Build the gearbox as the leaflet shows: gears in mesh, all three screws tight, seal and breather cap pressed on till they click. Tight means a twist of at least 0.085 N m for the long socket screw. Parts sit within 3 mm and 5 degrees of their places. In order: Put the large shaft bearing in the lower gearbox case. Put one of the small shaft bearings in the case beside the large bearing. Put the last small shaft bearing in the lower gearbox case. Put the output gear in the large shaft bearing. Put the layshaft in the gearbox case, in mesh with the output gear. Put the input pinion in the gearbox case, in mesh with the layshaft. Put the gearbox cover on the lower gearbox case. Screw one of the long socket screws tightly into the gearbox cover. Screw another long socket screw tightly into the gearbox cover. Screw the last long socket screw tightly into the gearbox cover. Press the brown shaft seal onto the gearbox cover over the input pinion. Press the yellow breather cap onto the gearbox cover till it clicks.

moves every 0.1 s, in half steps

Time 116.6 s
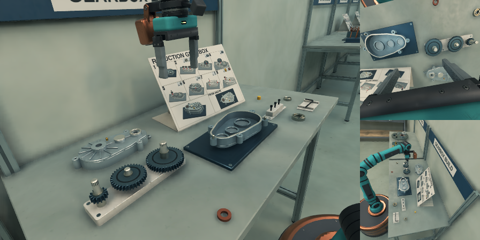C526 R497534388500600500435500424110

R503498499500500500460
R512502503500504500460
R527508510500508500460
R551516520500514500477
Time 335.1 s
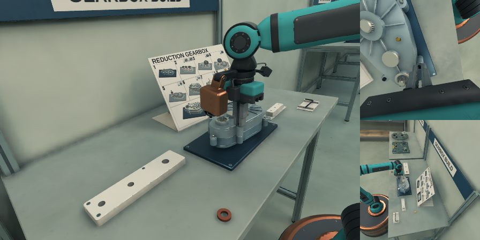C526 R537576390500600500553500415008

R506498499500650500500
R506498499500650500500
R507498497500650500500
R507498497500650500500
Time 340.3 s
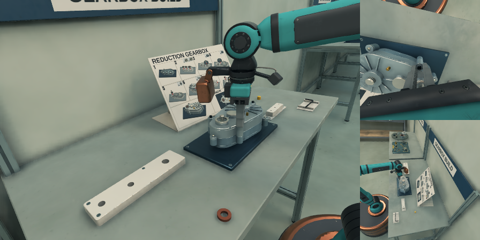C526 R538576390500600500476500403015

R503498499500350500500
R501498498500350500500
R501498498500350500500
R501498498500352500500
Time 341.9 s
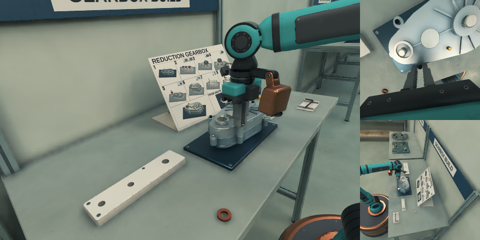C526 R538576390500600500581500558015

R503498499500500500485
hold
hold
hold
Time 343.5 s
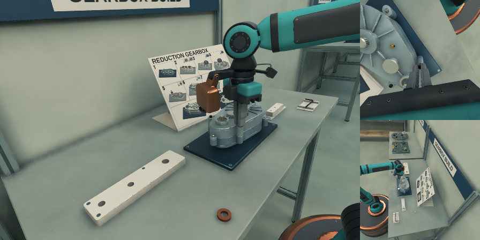C526 R537576390500600500539500408008

R504498498502650501500
R505498496500650500500
R505498496500650500500
R505498496500650500500
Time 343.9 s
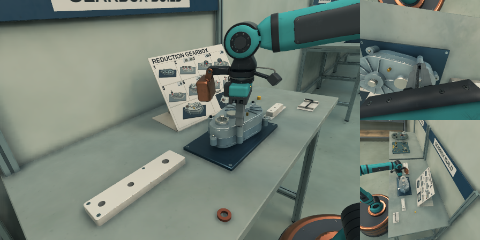C526 R537576390500600501451500413008

R505498496500650500500
R505498496500650500500
R503498495498648499500
R503498495498648499500
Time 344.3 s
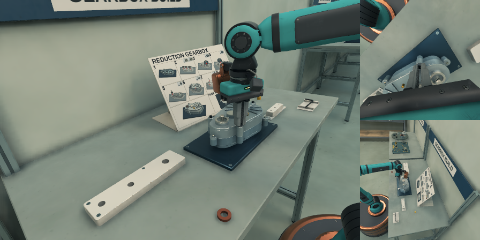C526 R538576390500600501403500475008

R503498495497648501500
R503498495497650501500
R503498495499650502500
R502498494498650499500
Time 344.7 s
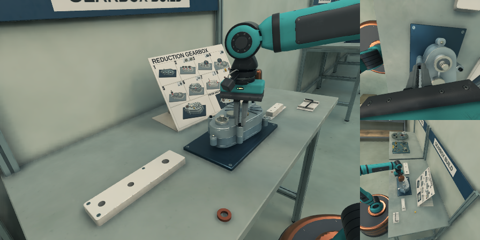C526 R538576390499600501415499552008

R502498494498648499500
R502498494497648501500
R500498496497636501500
R500498496497596501500
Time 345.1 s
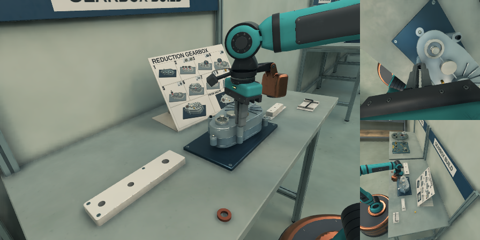C526 R538576390500600501476499597008

hold
hold
R500498496500506500500
hold
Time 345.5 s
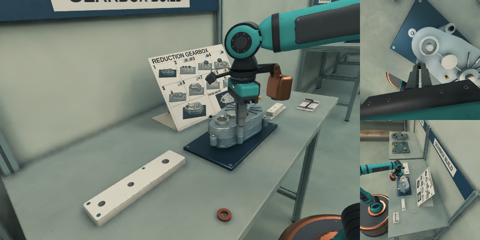C526 R538576390500600501491499600008

hold
hold
R501498498500500500500
hold
hold
hold
R501498498500500500500
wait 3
R501498498500500500514
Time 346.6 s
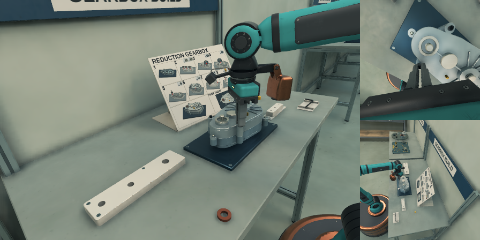C526 R538576390500600501491499600008

R501498498500500500508
hold
hold
R503498499500496500500
R501498498499466502500
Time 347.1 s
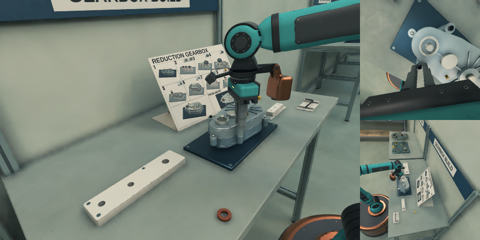C526 R538576390500600501491499600016

R499498497499428502500
R500498496500392500500
R500498496500370500500
R502498497500358500500
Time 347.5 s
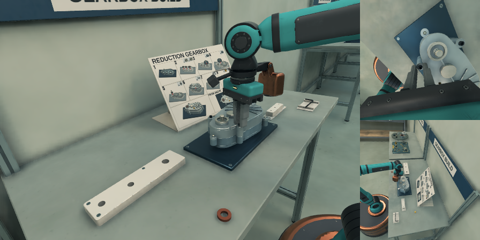C526 R538576390500600500448500585016

R501498498500354500500
R503498499500352500500
R503498499500352500500
R503498499500350500500
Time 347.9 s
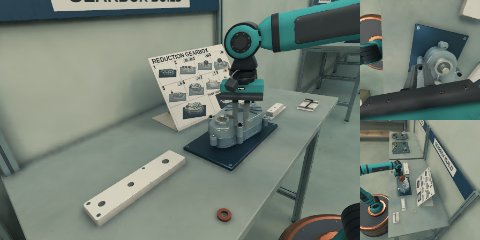C526 R538576390500600500403500523016

R501498498500350500500
R501498498502350501500
R501498498502350501500
R503498499500350500500
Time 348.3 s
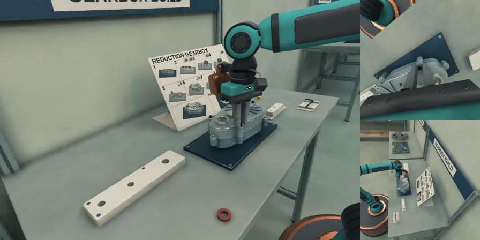C526 R538576389500600500416500445016

R503498499500352500500
R502498501500352500500
R500498500500352500500
R501498498500350500500
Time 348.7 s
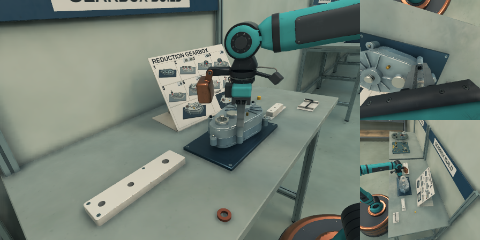C526 R538576390500600501481501402016

R501498498498350499500
R503498499498350499500
R503498499498350499500
R500498500500352500500
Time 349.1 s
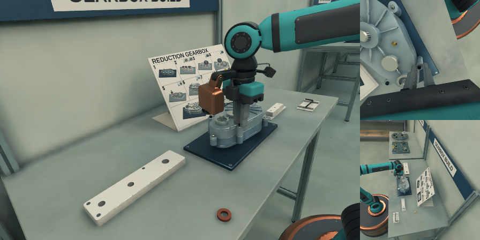C526 R538576390500600500558500419016

R501498498500352500500
R501498498500352500500
R503498499500350500500
R503498499498350499500
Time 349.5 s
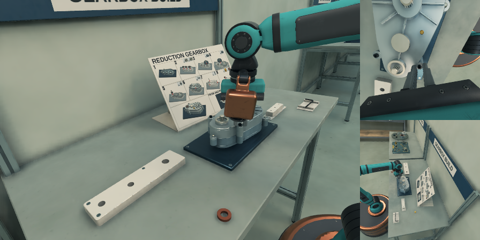C526 R538576389500600501599500485016

R500498500500350500500
R501498498501374498500
R501498498501418498500
hold
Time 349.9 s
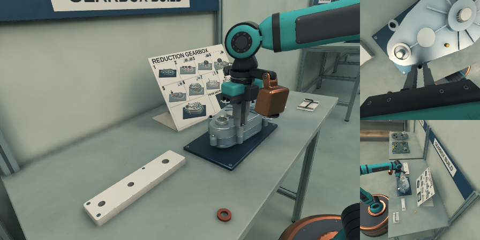C526 R538576390500600500585500553016

R501498498500486500500
hold
hold
hold
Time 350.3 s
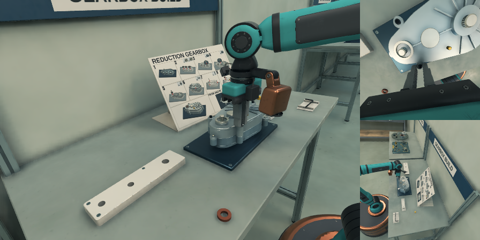C526 R538576389500600500581500558016

hold
R502498501500500500484
hold
hold
hold
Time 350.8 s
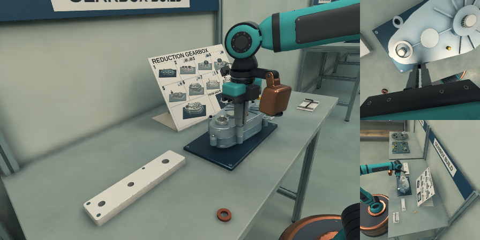C526 R538576390500600500581500558008

R501498498500524500500
R501498498500568500500
R501498498500610500500
R501498498500636500500
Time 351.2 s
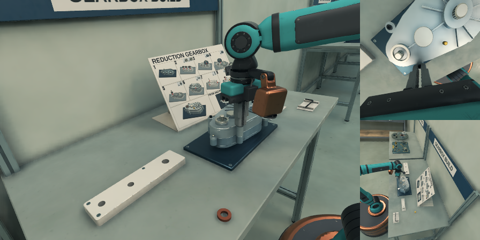C526 R538576390500600500594500535008

R501498498500644500500
R503498499500648500500
R503498499502648501500
R503498499502648501500
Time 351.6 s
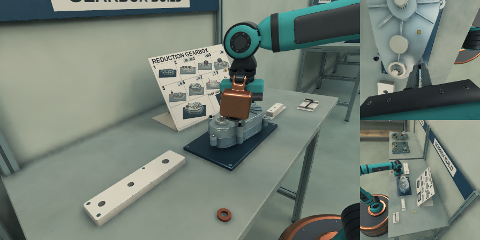C526 R538576390500600500595500468008

R503498499502648501500
R504498498500650500500
R506498499500650500500
R506498499500650500500
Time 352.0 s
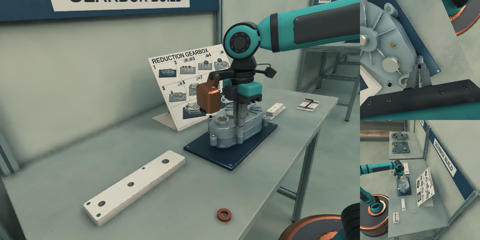C526 R537576390500600500533500406008

R507498497500650500500
R507498497500650500500
R505498496500650500500
R505498496500648500500
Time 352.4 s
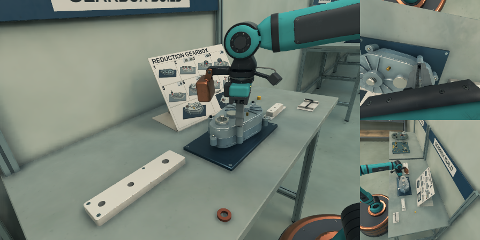C526 R537576390499600500455500411008

R506498494498648499500
R506498494498648499500
R504498493498650499500
R504498493498650499500
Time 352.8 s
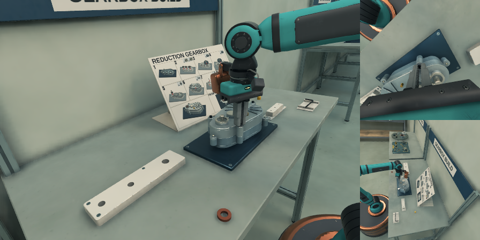C526 R538576390499600501404500471008

R504498493498650499500
R503498492497648501500
R503498492497648501500
R502498494497648501500
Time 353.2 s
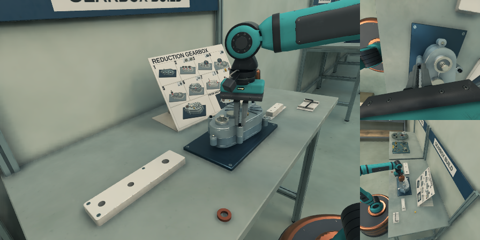C526 R538576390500600501408499540008

R502498494497650501500
R502498494497650501500
R500498493497626501500
R499498494497582501500
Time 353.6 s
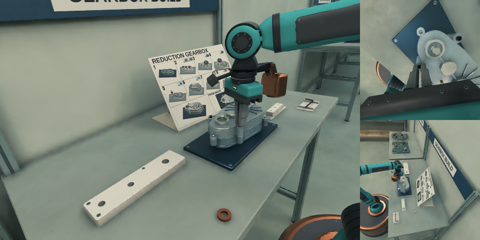C526 R538576390500600501473499596008

hold
hold
R500498496
hold
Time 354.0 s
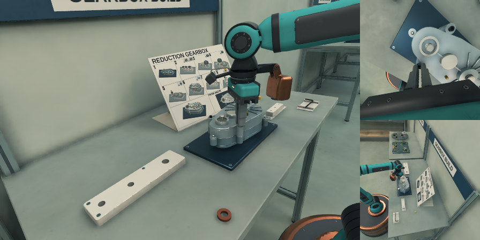C526 R538576390500600501490499599008

hold
R501498498500500500500
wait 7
R501498498500500500530
hold
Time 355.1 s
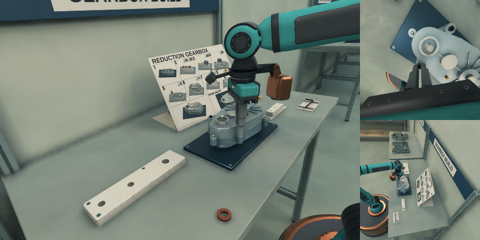C526 R538576390500600501490500599018

hold
hold
R501498498500490500500
R501496498499450502500
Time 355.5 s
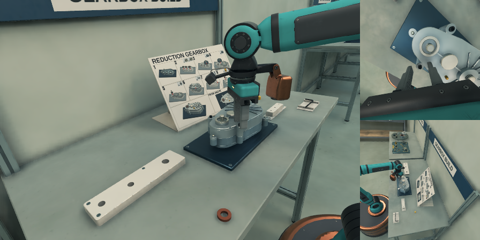C526 R538576390501600500488500599038

R500494496499406502500
R502492497500370500500
R500490496500362500500
R500478493500388500500
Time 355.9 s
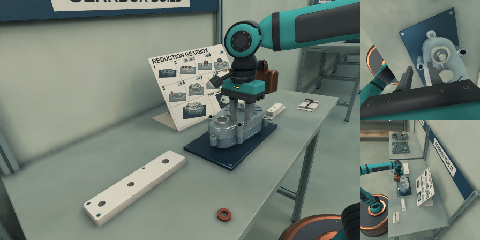C526 R538576390500600500431500572038

R495466482500420500500
R484462454500442500500
R473468424500450500500
R462486396500450500500
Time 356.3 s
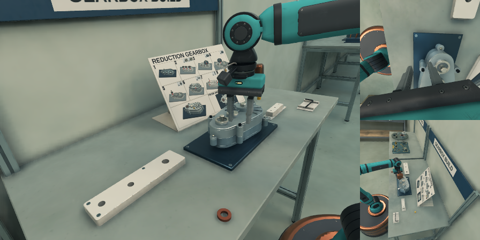C526 R535571383500600500410500544038

R458502379500450500500
R453516371499450502500
R453526369499450502500
R453532369499450502500
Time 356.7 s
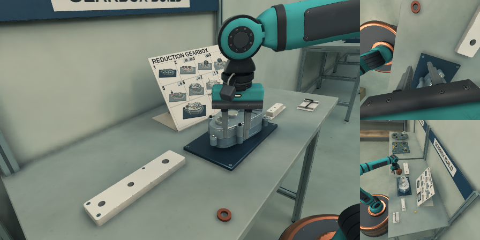C526 R527573363500600501402500519038

R454536370499450502500
R454542370497450501500
R455548372497450501500
R459554382497452501500
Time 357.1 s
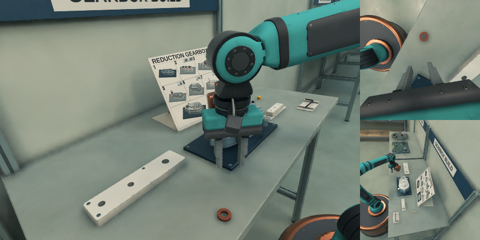C526 R520580344500600501400500491038

R465558395497452501500
R472560416497450501500
R479558440498452499500
R487548464499460502500
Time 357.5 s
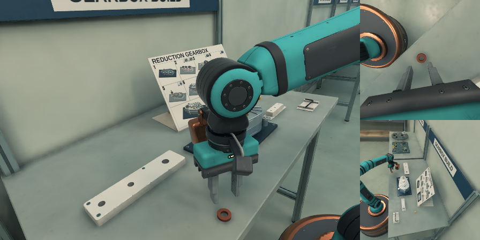C526 R515589331500600501406501466038

R496538481499472502500
R500524493
R502514497
R501506498500498500500
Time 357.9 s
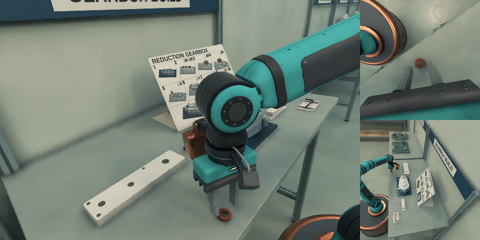C526 R515593329500600500410500457038

hold
R502500501
hold
hold
hold
